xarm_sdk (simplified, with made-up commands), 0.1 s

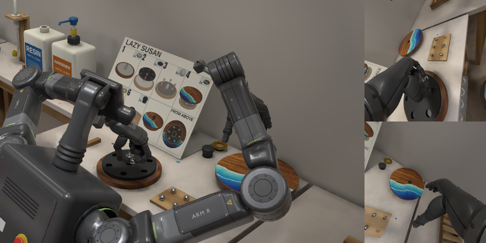R 560 -170 245, 0 0 -100, 100 0 0, 96, tips 15 -12 123, 21 106 124, 4 106 125, -13 107 122, -28 104 102. L 424 93 72, 1 0 -100, -72 69 -1, 5, tips 18 -32 106, 18 -60 108, 7 -45 63, -10 -41 57, -22 -41 51. Camera -443 -940 890, 64 63 -45, 72 -69 7
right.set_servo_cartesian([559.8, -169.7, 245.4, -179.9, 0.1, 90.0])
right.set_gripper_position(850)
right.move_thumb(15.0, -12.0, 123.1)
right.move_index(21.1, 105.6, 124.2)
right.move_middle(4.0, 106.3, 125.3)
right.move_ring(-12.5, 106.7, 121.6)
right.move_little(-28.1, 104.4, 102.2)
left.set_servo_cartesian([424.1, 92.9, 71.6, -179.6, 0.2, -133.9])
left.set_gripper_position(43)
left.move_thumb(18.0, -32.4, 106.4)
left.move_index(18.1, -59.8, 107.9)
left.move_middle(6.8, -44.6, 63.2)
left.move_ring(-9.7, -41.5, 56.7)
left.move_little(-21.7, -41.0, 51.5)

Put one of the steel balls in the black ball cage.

right.set_servo_cartesian([560.0, -169.7, 244.8, -179.8, 0.0, 90.0])
left.set_servo_cartesian([436.0, 145.5, 80.4, -180.0, 0.2, -133.9])
left.set_gripper_position(0)
left.move_thumb(18.0, -37.1, 103.3)
left.move_index(19.2, -53.5, 104.6)
left.move_middle(6.8, -44.2, 63.7)
left.move_ring(-10.7, -42.4, 55.8)
left.move_little(-21.7, -41.9, 50.5)
